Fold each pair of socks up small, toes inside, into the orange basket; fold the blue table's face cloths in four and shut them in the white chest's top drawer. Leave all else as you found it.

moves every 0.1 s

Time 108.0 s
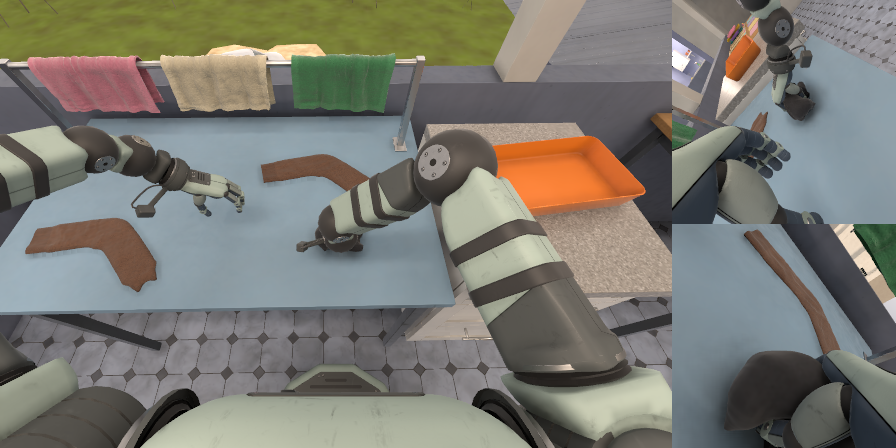C558 R495665348501600500499500600012t512522604i517547605m503546605r489544603e531560309 L432630345500600500403500477055t512495604i518427605m503427605r490426602e388548283 E500557

hold
hold
hold
hold
hold
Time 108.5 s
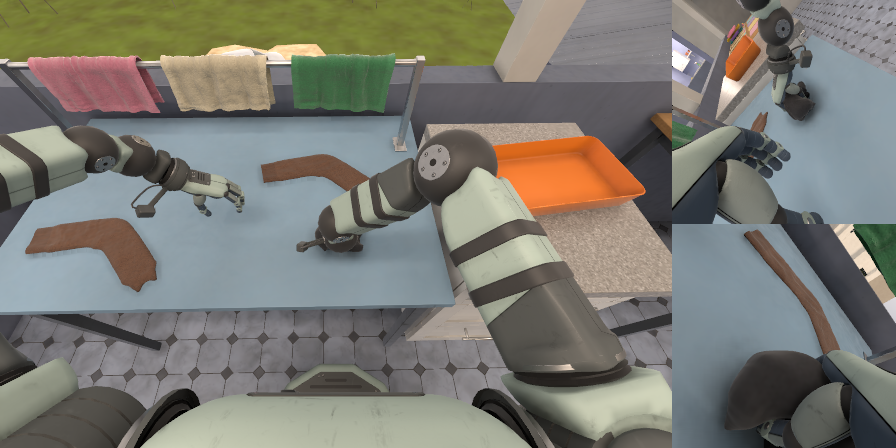C558 R495665348500600500499500600012t512522604i517548605m503546605r489544603e531560309 L432630345500600500403500477055t512495604i518427605m503427605r490426602e388548283 E500557

hold
hold
hold
R501492499
R501483499
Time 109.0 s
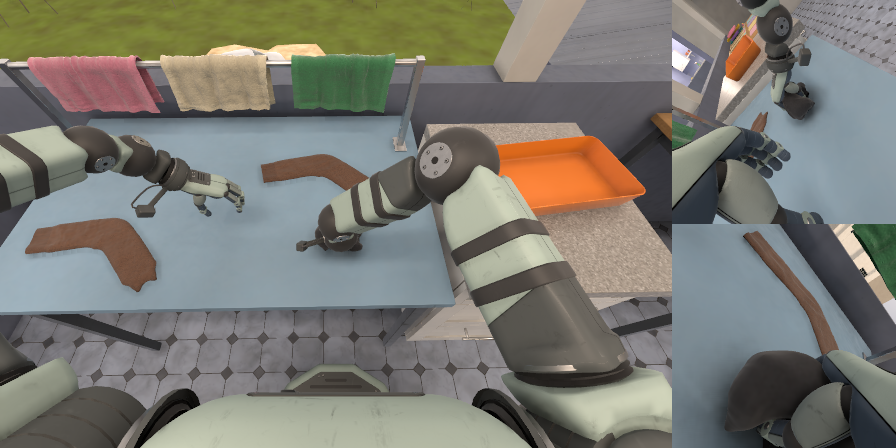C558 R495663348501600500499500600012t512522604i517548605m503546605r489544603e532559309 L432630345500600500403500477055t512495604i518427605m503427605r490426602e388548283 E500557

R501476500
R500473499
R501471499
R502470499e509479496
R505469501501500500500e511480496
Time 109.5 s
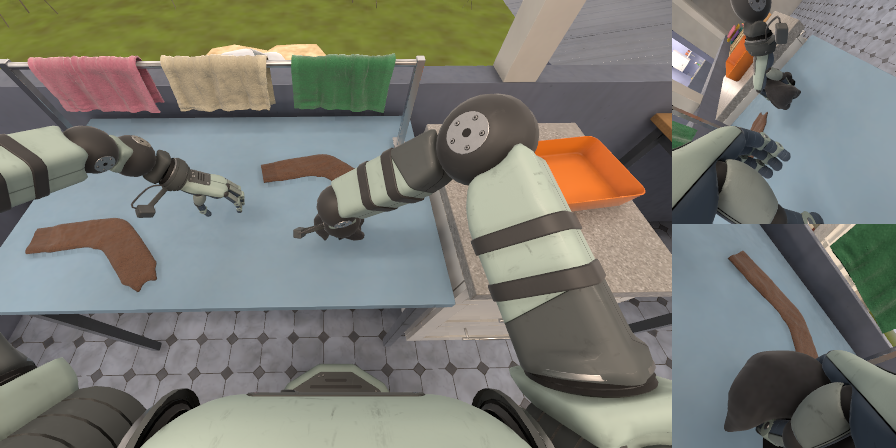C558 R496648348500600500499500600012t512522604i517548605m503546605r489544603e535548307 L432630345500600500403500477055t512495604i518427605m503427605r490426602e388548283 E500557

R508470502502500500500
R512471503502500500500
R514472503502500501500
R516474504
R518476505501500500500
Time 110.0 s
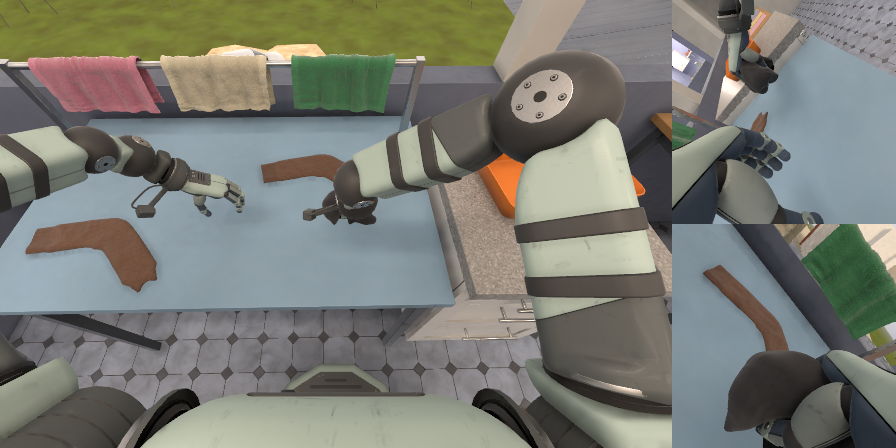C558 R502634350500600503499497600012t512523604i517548605m503546605r489544603e543537304 L432630345500600500403500477055t512495604i518427605m503427605r490426602e388548283 E500557

R517480505501500500500
R515484504
R509490502501500500500
hold
hold
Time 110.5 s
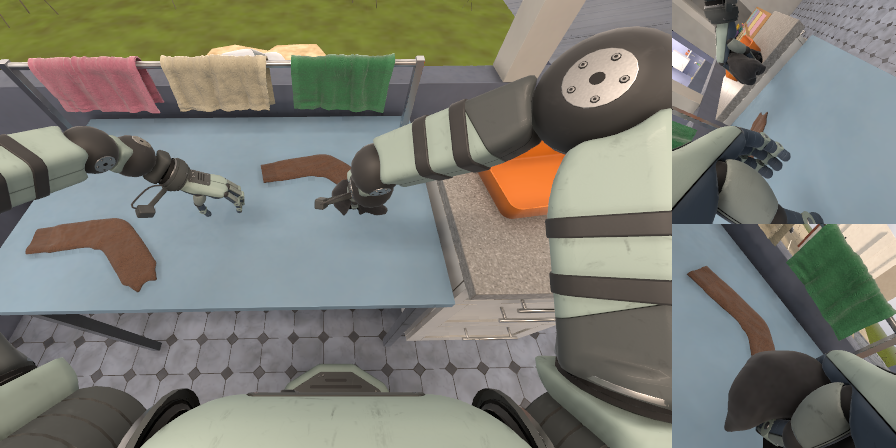C558 R507628352500600505499495600012t512523604i517548605m503546605r489544603e549532301 L432630345500600500403500477055t512495604i518427605m503427605r490426602e388548283 E500557

hold
hold
R511497502
R521496504
R526495506
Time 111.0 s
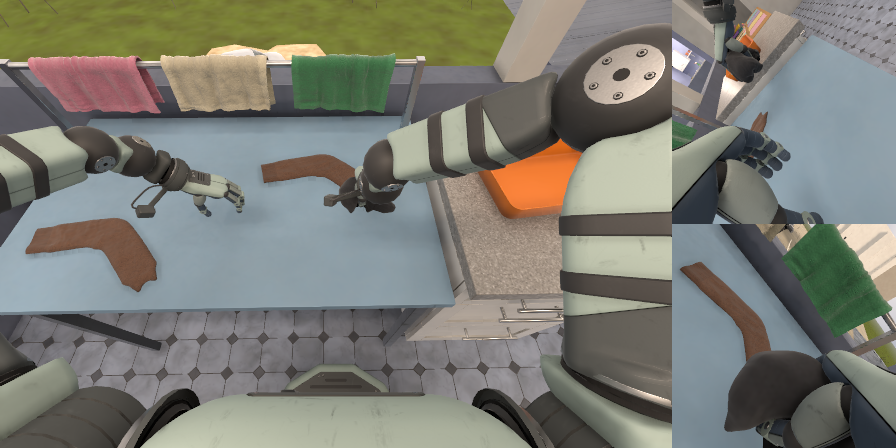C558 R512627353500600505499495600012t512523604i517548605m503546605r489544603e552531301 L432630345500600500403500477055t512495604i518427605m503427605r490426602e388548283 E500557

R528495507
R530494508
R532494508500501500500
R534494508e529501494
R536494508e531503493
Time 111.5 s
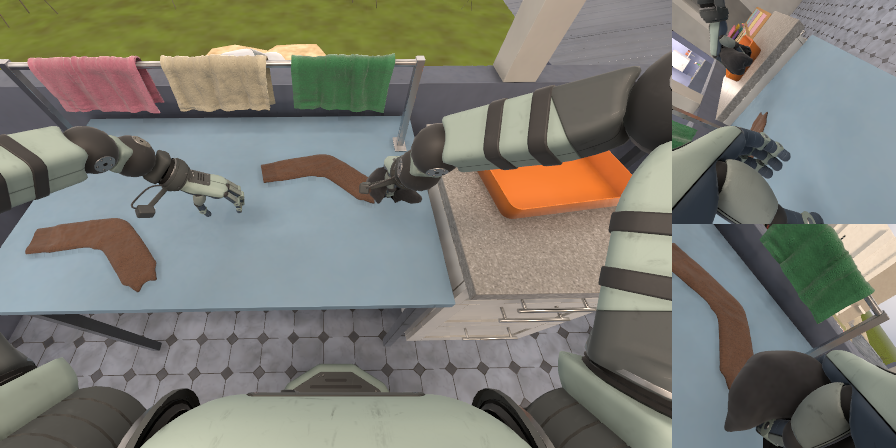C558 R529624358500600505500495600012t512523604i517548605m503546605r489544603e566530298 L432630345500600500403500477055t512495604i518427605m503427605r490426602e388548283 E500557

R539494509
R540494510
R541494510
R541495510
R543496510
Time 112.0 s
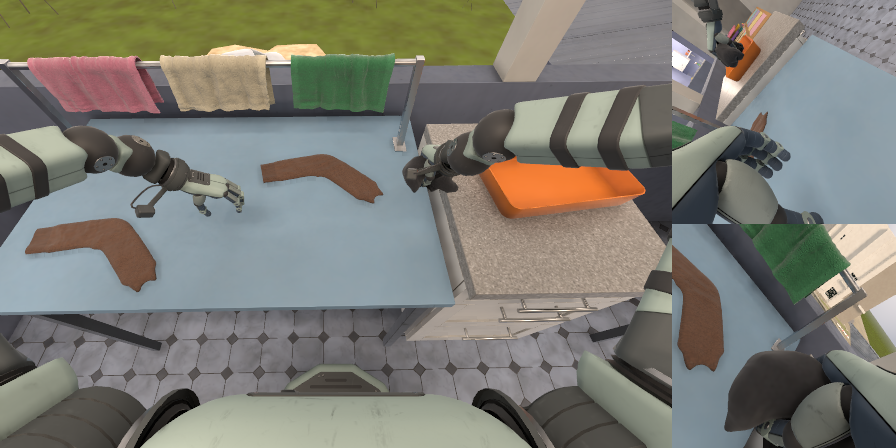C558 R550622364500600505499495600012t512523604i517548605m503546605r489544603e581531292 L432630345500600500403500477055t512495604i518427605m503427605r490426602e388548283 E500557

R544496510
R544497510
R544498510
R546499510501500499500
R546499510
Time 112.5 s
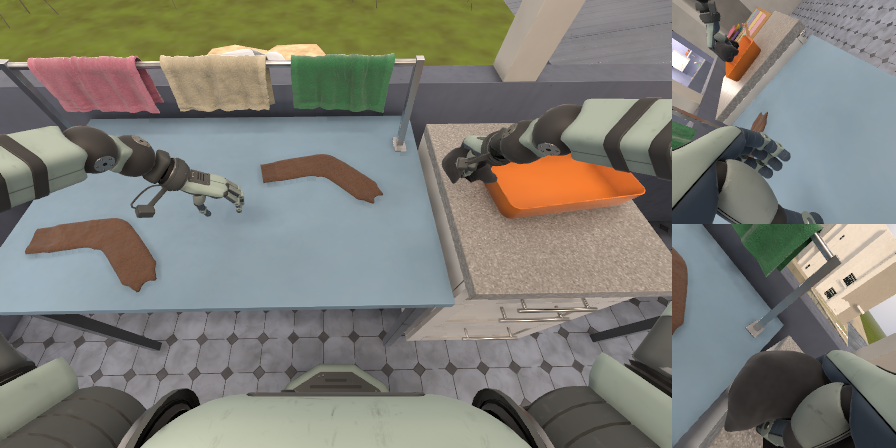C558 R574621370500600505499495600012t512523604i517548605m503546605r489544603e592534286 L432630345500600500403500477055t512495604i518427605m503427605r490426602e388548283 E500557

R547499510
R549499510e514515497
R548500510
R547500510501501500500
R544500509
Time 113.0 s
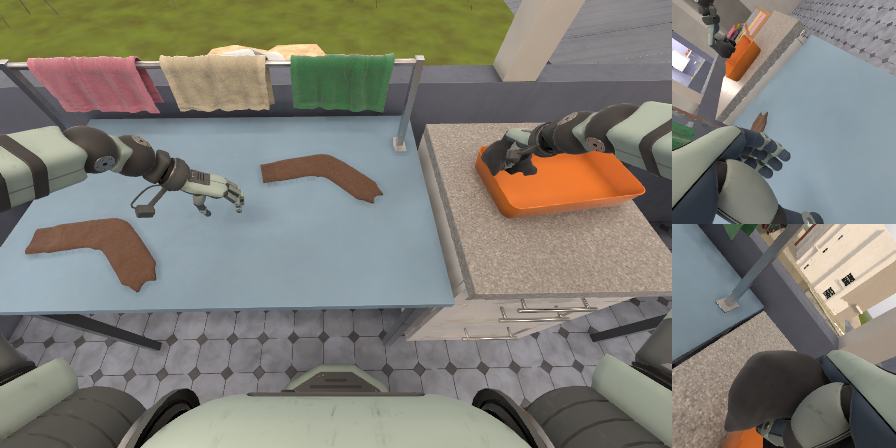C558 R599621376500600506500494600012t512523604i517548605m503546605r489544603e599541285 L431630345500600500403500477055t512495604i518427605m503427605r490426602e387548283 E500557

R542500508
R539500507
R535500506
R531503505
R527509504
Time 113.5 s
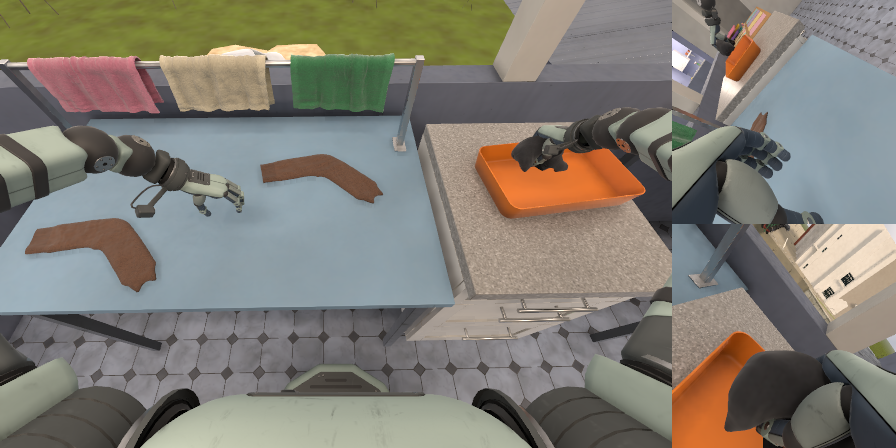C558 R618622380500600506500494600012t512523604i517548605m503546605r489544603e600549287 L431630345500600500403500477055t512495604i518427605m503427605r490426602e387548283 E500557

R522519503
R517528502
R509530501
R502528500
R499525499
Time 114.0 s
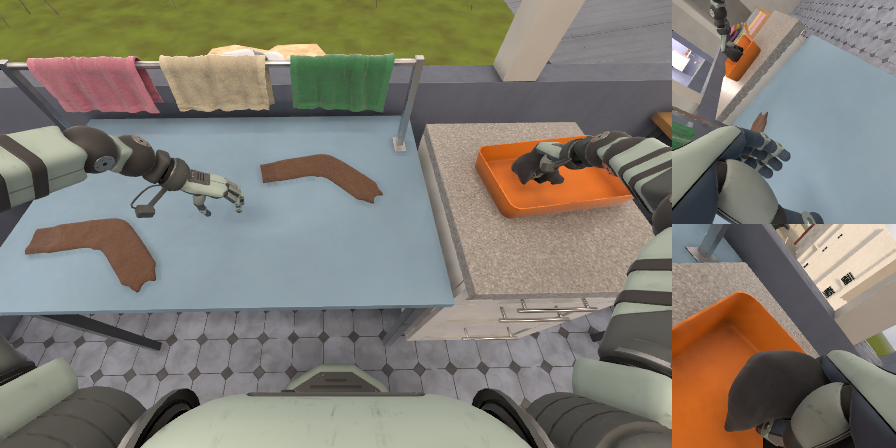C558 R624637381500600506500494600012t512523604i517548605m503546605r489544603e599563292 L431630345500600500403500477055t512495604i518427605m503427605r490426602e387548283 E500557

R499522498
R499513498
hold
R499499498
hold
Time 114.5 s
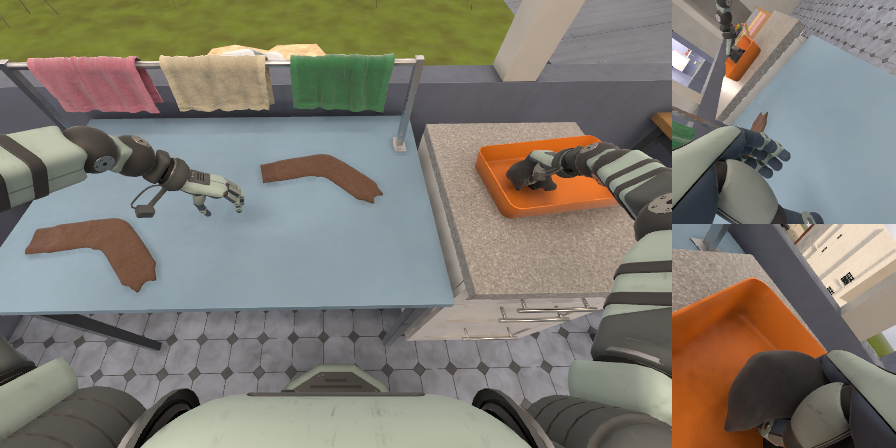C558 R624642381500600506500494600012t512523604i517548605m503546605r489544603e599568293 L431630345500600500403500477055t512495604i518427605m503427605r490426602e387548283 E500557

hold
hold
R500501499
R499503499
R499504498
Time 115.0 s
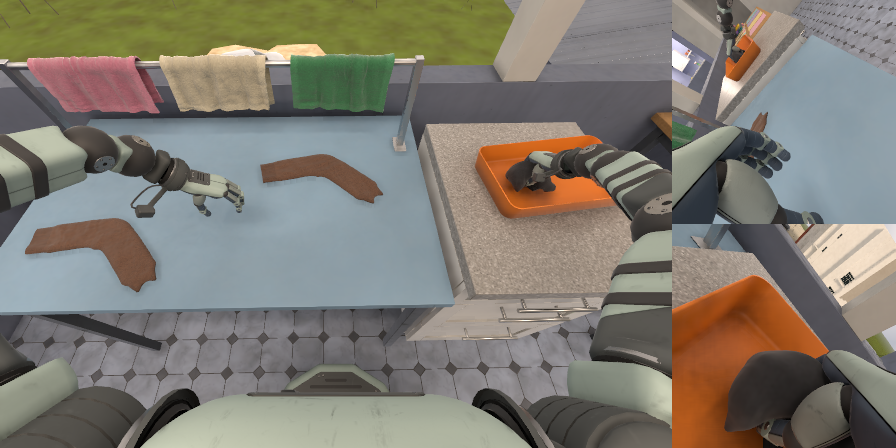C558 R624643381500600506500494600012t512523604i517548605m503546605r489544603e598569293 L431630345500600500403500477055t512495604i518427605m503427605r490426602e387548283 E500557

R499503498
R500503498
R499503499
R499504498
R499504498
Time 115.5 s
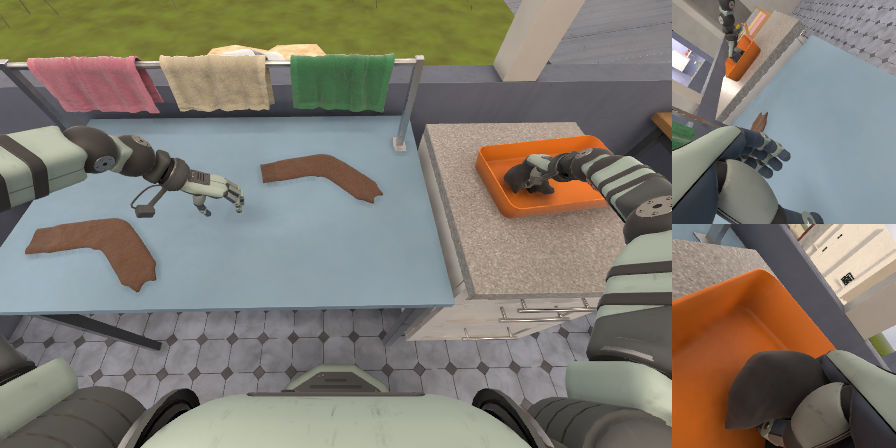C558 R624646381500600506500494600012t512523604i517548605m503546605r489544603e598571293 L431630345500600500403500477055t512495604i518427605m503427605r490426602e387548283 E500557

R500503498
R499499498
hold
R500499499
hold
